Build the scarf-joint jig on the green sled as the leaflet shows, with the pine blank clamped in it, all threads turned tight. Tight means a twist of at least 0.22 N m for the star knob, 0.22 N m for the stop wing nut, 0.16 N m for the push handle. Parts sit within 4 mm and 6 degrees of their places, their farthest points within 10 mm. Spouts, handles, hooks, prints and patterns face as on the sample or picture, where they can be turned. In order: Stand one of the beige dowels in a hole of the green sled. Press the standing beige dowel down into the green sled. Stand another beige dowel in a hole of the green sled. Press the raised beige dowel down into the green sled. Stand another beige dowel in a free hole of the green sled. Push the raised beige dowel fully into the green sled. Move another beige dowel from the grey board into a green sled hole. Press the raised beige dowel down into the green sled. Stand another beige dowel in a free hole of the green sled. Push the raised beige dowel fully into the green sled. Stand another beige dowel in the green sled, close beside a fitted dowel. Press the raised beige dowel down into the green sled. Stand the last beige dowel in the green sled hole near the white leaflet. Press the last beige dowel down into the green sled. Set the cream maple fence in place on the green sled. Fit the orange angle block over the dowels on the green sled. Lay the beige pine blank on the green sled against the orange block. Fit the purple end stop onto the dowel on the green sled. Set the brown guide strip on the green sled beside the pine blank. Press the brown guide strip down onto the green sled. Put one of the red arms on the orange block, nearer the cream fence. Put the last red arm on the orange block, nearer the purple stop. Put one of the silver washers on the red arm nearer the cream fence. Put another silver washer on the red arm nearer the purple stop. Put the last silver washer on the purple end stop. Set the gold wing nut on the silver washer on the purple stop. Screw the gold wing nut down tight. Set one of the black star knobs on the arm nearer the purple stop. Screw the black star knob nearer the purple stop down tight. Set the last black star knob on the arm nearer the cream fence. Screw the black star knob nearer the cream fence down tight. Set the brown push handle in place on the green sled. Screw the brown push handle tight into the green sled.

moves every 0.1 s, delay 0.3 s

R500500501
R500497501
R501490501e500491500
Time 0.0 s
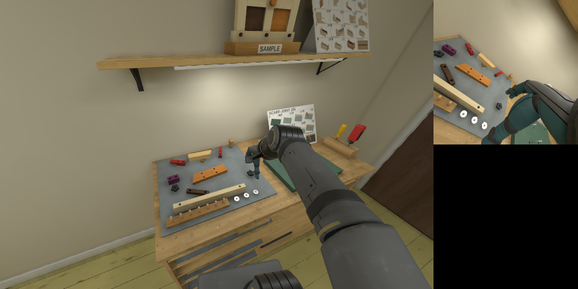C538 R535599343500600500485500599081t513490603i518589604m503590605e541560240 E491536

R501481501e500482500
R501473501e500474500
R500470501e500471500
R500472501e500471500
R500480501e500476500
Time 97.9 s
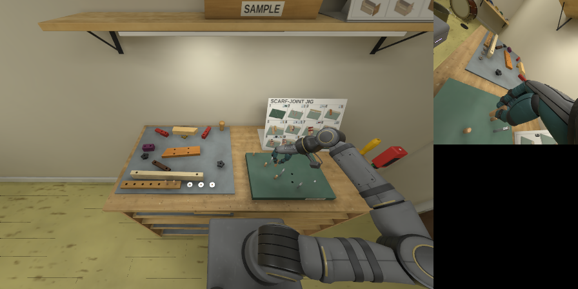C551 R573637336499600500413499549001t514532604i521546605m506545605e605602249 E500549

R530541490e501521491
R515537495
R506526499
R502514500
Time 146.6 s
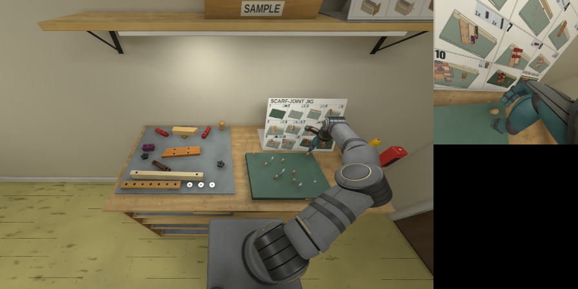C551 R628653368480596481568528567033t513516604i520561605m506562605e592588286 E500549

R427499495502493499500e478471491
R427500495502491498500e477474493
R427500495502490498500e477476495
R427500495502490498500e476478497
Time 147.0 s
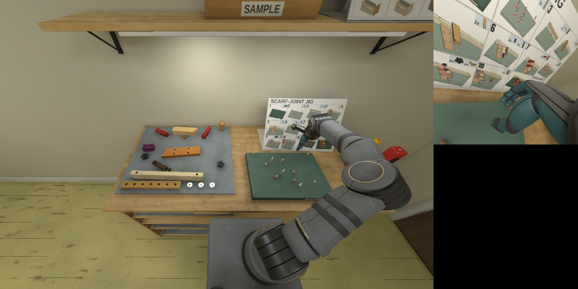C551 R608650367482597481566526570032t513517604i520561605m506562605e587577281 E500549

R427500494503490499500e475480499
R428500494503491499500e474482500
R428500493503490499500e474484501
R428500493503490498500e473486503
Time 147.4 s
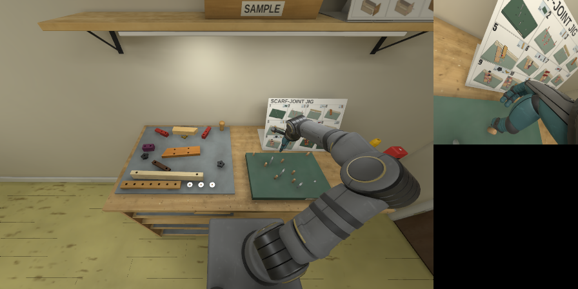C551 R585650366487597482559522577032t513517604i520561605m506562605e580569279 E500549

R428500492503490498500e474488504
R428500491503490498500
R428500489503491499500
R428500489503490499500
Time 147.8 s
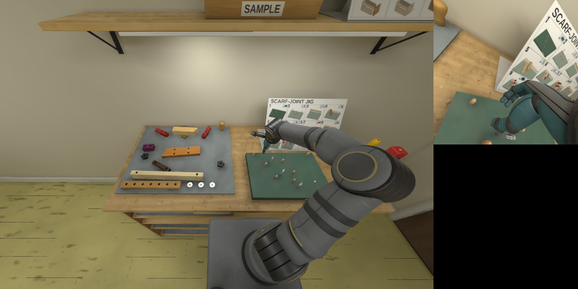C551 R563650364490598484551518584032t513517604i520561605m506562605e572563279 E500549

R428500488503490499500e477496508
R429500487503490499500e479499510
R429500486503490499500e480501512
R429500485503490499500e479502514
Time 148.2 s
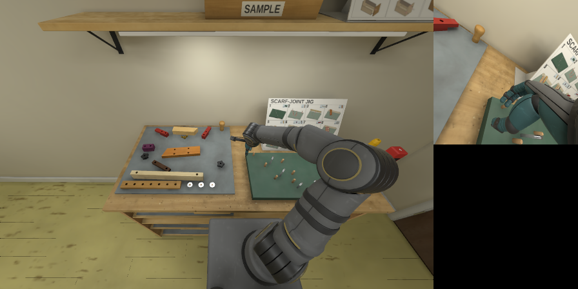C551 R540650361494599487542514589032t513517604i520561605m506562605e563560281 E500549

R429500485503490500500e478503517
R430500484503490500500e478505519
R430500483503491500500e476507520
R431500482504491499500e474510521
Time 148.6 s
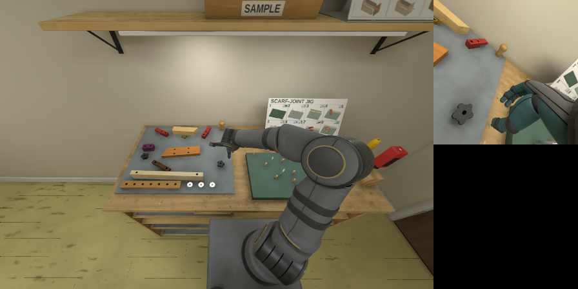C551 R517650357497599490533511594032t513517604i520561605m506562605e556560284 E500549

R430500481504490499500
R431499480504490500500
R431499480503490500500
R431499480503491500500
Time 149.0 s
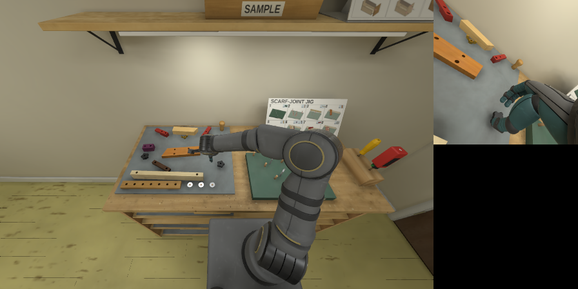C551 R495650352499600493523507597032t513517604i520561605m506562605e549562291 E500549

R431500480503491500500e461520519
R431501480503492500500e458523517
R432502480502494501500e455526514
R436507482502496501500e453527510
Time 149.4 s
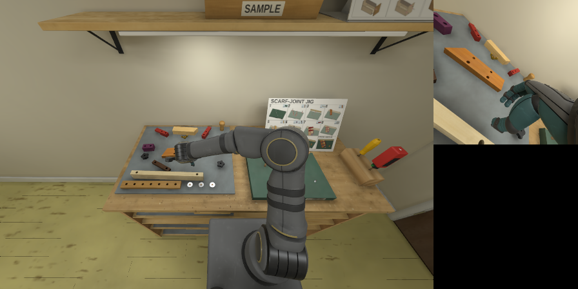C551 R473650346500600497512503599032t513517604i520561605m506562605e538566297 E500549

R444512484e456528506
R462516489
R479516494
R493512498
